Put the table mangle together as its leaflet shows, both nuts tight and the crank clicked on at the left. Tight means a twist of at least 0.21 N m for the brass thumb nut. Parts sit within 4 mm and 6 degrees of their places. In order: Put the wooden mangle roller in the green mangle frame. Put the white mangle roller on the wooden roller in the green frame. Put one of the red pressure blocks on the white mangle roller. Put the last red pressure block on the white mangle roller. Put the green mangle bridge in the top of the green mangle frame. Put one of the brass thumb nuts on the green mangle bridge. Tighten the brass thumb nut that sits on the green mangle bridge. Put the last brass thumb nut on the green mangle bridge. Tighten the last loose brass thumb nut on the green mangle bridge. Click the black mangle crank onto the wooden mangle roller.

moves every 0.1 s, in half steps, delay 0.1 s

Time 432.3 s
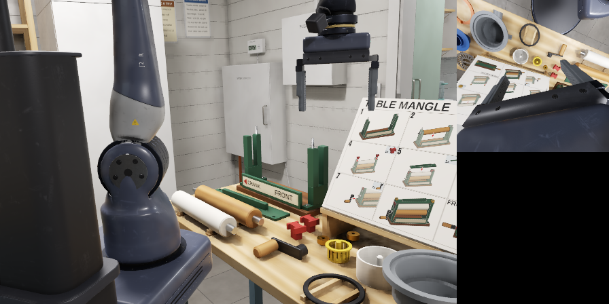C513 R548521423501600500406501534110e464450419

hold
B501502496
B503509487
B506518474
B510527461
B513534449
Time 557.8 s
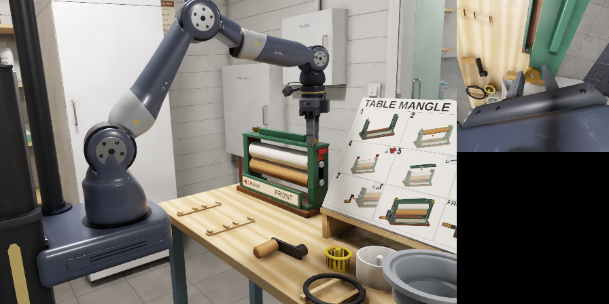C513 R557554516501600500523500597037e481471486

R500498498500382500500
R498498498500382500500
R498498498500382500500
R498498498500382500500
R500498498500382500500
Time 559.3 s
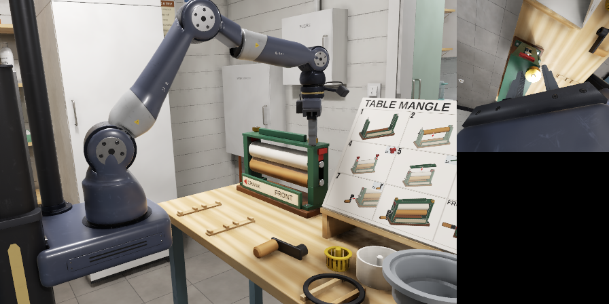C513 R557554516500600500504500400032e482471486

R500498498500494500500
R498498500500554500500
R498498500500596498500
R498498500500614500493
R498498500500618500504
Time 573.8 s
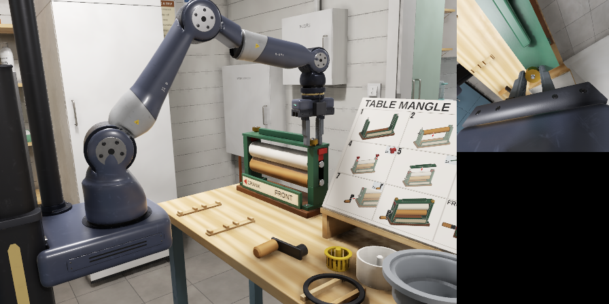C513 R557555516500600500600500501028e482471486

R498498500500618500500
R498498500500616500500
R498498500500608500500
R498498500500570500500
hold
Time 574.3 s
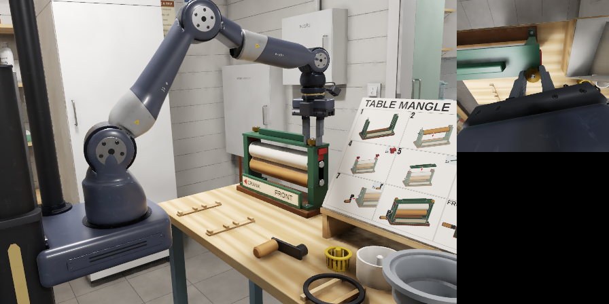C513 R557555516500600500561500421028e482471486

R498498500500504500500
hold
hold
R498498500500492500514
R498498500500480500509
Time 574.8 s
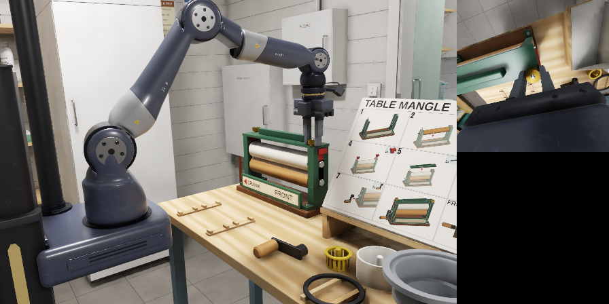C513 R557555516500600500557500418029e482471486

R498498498500444500500
R498498498500410500500
R500498498500394500500
R500498498500390500500
R498500498500390500500
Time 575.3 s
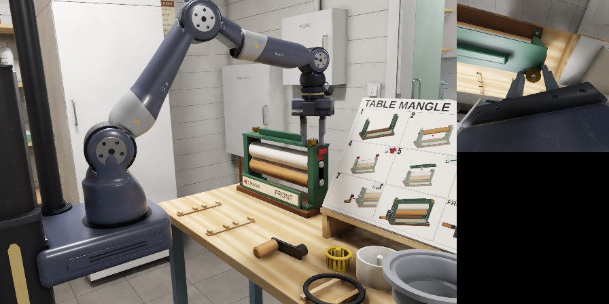C513 R557555516500600500599500485037e482471486

R498498498500390500500
R498498498502390500500
R500498498502390500500
R500498498500388500500
R498498498500390500500
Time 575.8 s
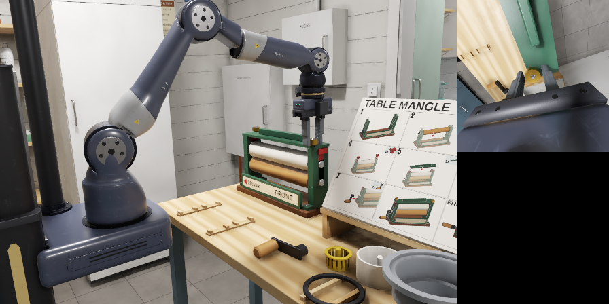C513 R557555516501600500562499578037e482471486

R498500498500390500500
R498500498500390500500
R498498498500388500500
R498498498500388500500
R500498498500388500500
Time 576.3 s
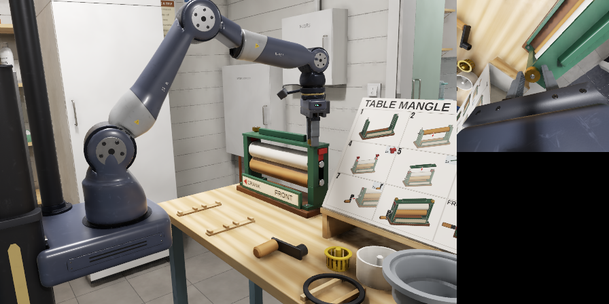C513 R557555516501600500464500593037e482471486

R500500500500390500500
R498498500500390500500
R498498498500398500479
R498498498500442500500
R500500498500494500500
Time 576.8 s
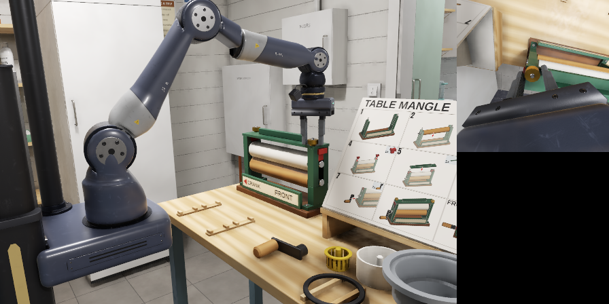C513 R557555516501600500406501533029e482471486

R498500498500548500500
R498500498500588500500
R498500498500604500500
R498500498500606500500
R498500498500608500500
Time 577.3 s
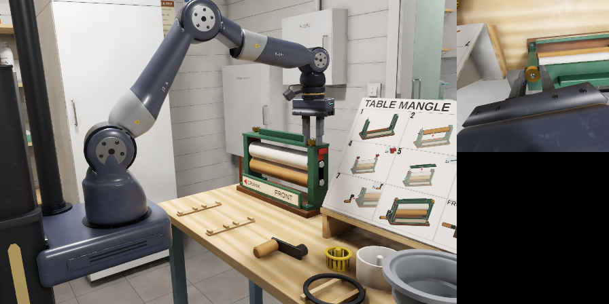C513 R557555516501600500443500582029e482471486

R498500500500608500500
R498500500500606500500
R498500500500606500500
R498500500500606500500
R498500500500600500500
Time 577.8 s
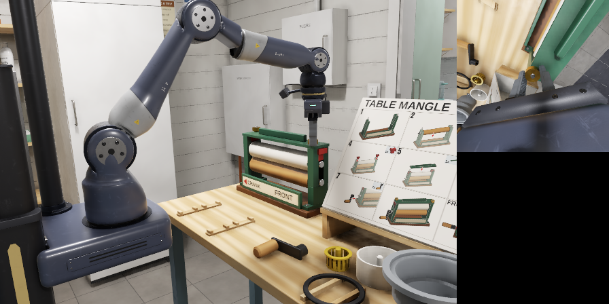C513 R557555516501600500540500592029e482471486

R498500500500576500500
R498500500500548500500
R498500500500536500500
R498500500500534500500
R498500500500532500500
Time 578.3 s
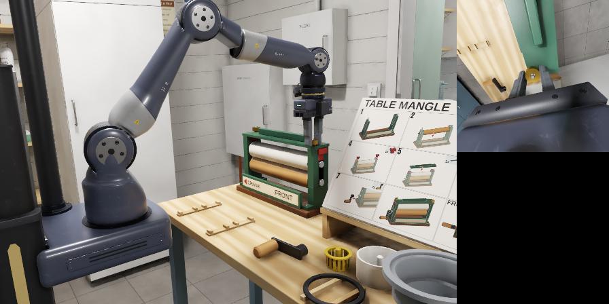C513 R557555516501600500585499553029e482471486

R498500500500530500500
R498500500500524500500
R500500500500516500500
R500498500500512500500
R500498498500512500500
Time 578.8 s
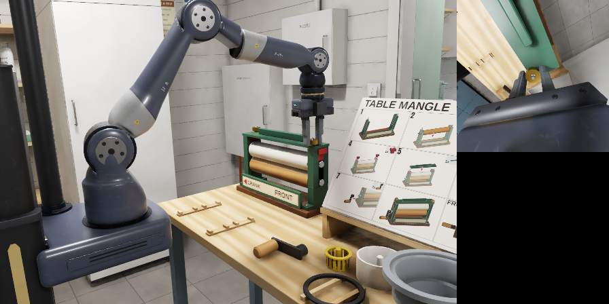C513 R557555516501600500593499536028e482471486

R500498498500512500500
R500498500500512500500
R498498500500520500500
R500498500500528500500
R500498498500532500500
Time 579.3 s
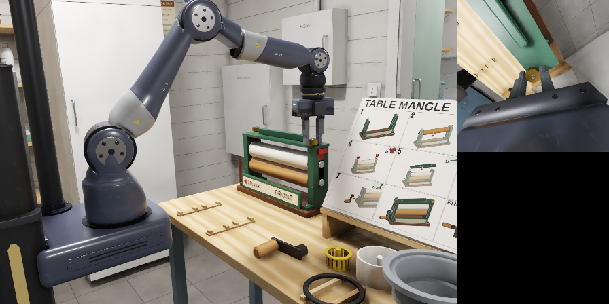C513 R557555516500600500598500518027e482471486

R500498498500532498500
R500500498500534498500
R498500498500534500500
R498498498500492500500
hold
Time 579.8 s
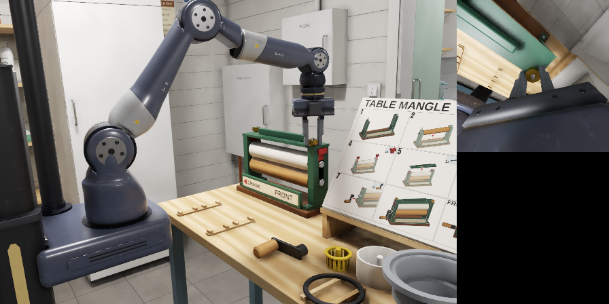C513 R557555516501600500600499495027e482471486

hold
hold
hold
R500498498500514500500
R500498498500530500500
R498498498500526500500
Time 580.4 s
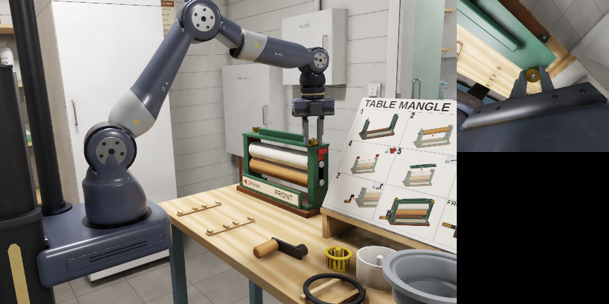C513 R557555516501600500600499494027e482471486

hold
hold
hold
hold
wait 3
R498498498500504500514
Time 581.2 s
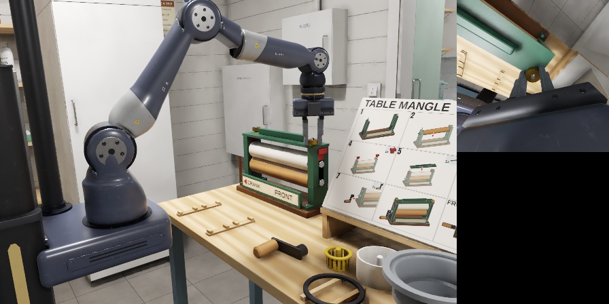C513 R557555516501600500599499490027e482471486

R498498498500502500513
hold
hold
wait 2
R498478498
R497452496500502500540
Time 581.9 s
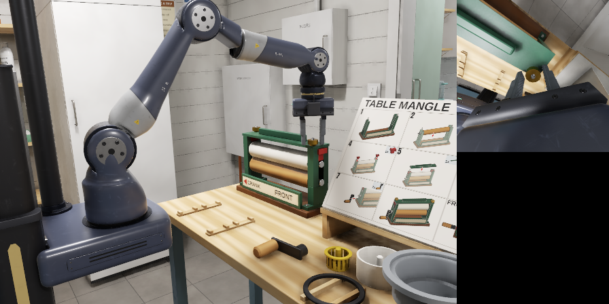C513 R557554516500600500599500489040e481471486

R494428487502504500540
R487422474504506499540
R471448444506514499540
R458490416508522499540
R452518405508524499537
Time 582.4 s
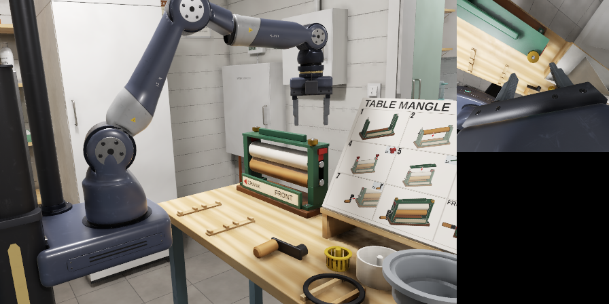C513 R551540504502600504598499478082e472462478

R452534405508524499500
R455546409508524497500
R455552413508524497500
R456558417506524497500
R458566418506524497500
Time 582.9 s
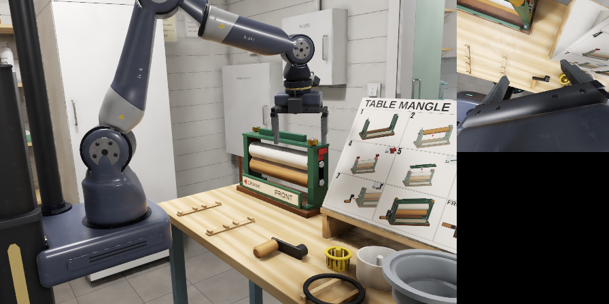C513 R541552482505599510591499459110e461456467

R464572425507526495500
R467578431509528494500
R470584438509530492500
R475590444509532492500
R478592449509530492500
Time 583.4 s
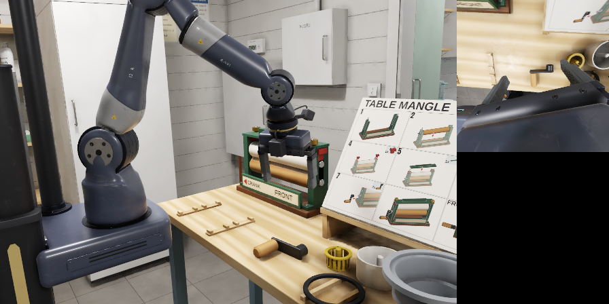C513 R532573463515598516577499436110e464458459

R482586457507526493500
R486570470503518493500
R493548483501510496500
R497524494
R498508498500502500500
